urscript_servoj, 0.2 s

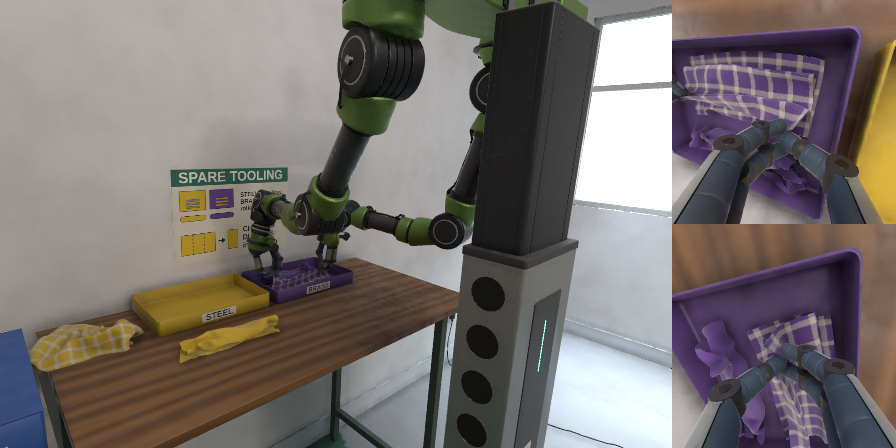R joints -15 7 89 -16 -49 -153, 607 -107 902, 17 6 -98, -98 10 -17, 0, tips 0 -6 146, 12 4 147, -12 4 148. L joints -12 29 62 -18 -94 -81, 634 87 909, 0 -38 -93, 3 93 -38, 0, tips 0 2 144, 12 -6 148, -12 1 146. Torso joints 736. Base. Camera -430 777 1344, 73 -66 -21, -66 -75 4
servoj([-0.2536, 0.1299, 1.5516, -0.2850, -0.8518, -2.6676]) # right
rq_move(255) # right
set_thumb([0.000, -0.006, 0.146]) # right
set_index([0.012, 0.004, 0.147]) # right
set_middle([-0.012, 0.004, 0.148]) # right
servoj([-0.2057, 0.5148, 1.0905, -0.3088, -1.6427, -1.4112]) # left
rq_move(255) # left
set_thumb([0.000, 0.002, 0.144]) # left
set_index([0.012, -0.006, 0.148]) # left
set_middle([-0.012, 0.001, 0.146]) # left
set_torso([0.736])
set_base([0.000, 0.000, 0.0000])

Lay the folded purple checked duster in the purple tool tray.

servoj([-0.2552, 0.1278, 1.5440, -0.3006, -0.8242, -2.6555]) # right
set_thumb([0.000, 0.021, 0.129]) # right
set_index([0.012, -0.017, 0.135]) # right
set_middle([-0.012, -0.020, 0.135]) # right
set_thumb([0.000, -0.021, 0.129]) # left
set_index([0.012, 0.018, 0.135]) # left
set_middle([-0.012, 0.018, 0.135]) # left
set_base([0.000, 0.000, -0.0001])
